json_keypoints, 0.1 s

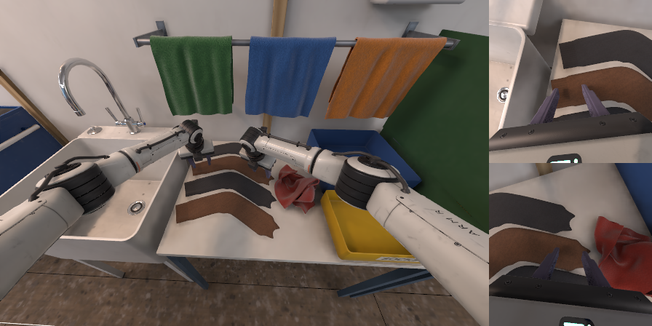R 638 -78 815, 31 -21 -93, -54 -84 0, 58. L 690 201 815, 36 10 -93, 28 -96 0, 58. Base. Head 0 45. Camera 152 0 1360, 71 0 -71, 0 -100 0
{"right": {"points": [600.8, -52.8, 926.6, 659.3, -44.9, 815.1, 617.0, -110.2, 815.4]}, "left": {"points": [647.0, 188.9, 926.9, 700.5, 163.3, 815.5, 678.9, 238.5, 815.3]}, "base": [0.0, 0.0, 0.000], "head": [0.000, 0.787]}

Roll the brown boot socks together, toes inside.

{"right": {"points": [600.2, -53.0, 927.6, 659.4, -44.8, 816.5, 617.2, -110.2, 816.5]}, "left": {"points": [646.3, 188.6, 927.4, 700.4, 163.0, 816.3, 678.8, 238.3, 816.0]}, "base": [-0.1, 0.0, 0.000], "head": [0.002, 0.787]}
